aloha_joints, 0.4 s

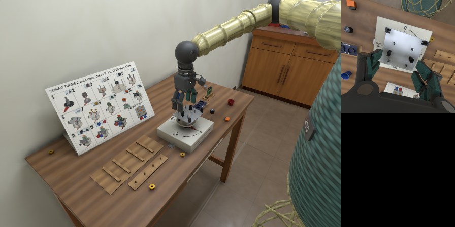R joints 86 73 77 127 79 78 -106, 551 -345 161, -1 0 -100, 32 95 0, 84. Torso joints 839. Base. Camera 334 357 648, 30 -75 -59, -93 -37 0
[1.498, 1.271, 1.348, 2.211, 1.383, 1.353, -1.851, 0.75, 0.839, 0.000, 0.000, 0.000]

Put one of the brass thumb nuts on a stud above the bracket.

[1.530, 1.273, 1.356, 2.222, 1.413, 1.391, -1.848, 0.75, 0.839, 0.000, 0.000, 0.000]
